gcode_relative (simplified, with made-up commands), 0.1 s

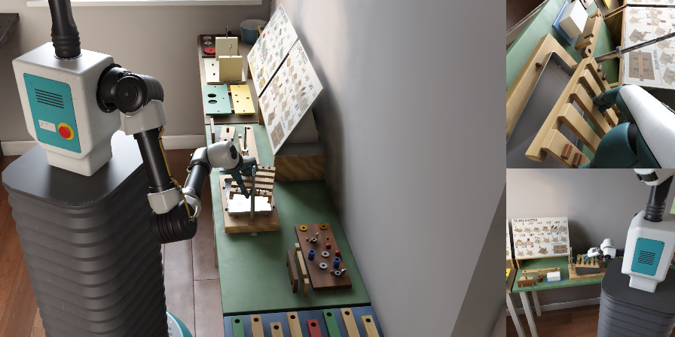R 331 -354 112, 12 -39 -91, 96 28 1, 88, tips 15 -3 125, 23 101 125, 7 100 126, -10 43 56, -22 41 51. Base. Camera -1023 -911 1195, 76 31 -57, 39 -92 3

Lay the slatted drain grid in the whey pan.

G91 G1 X-1.0 Y1.5 Z-5.2 A0.0 B0.0 C3.0 S73.5
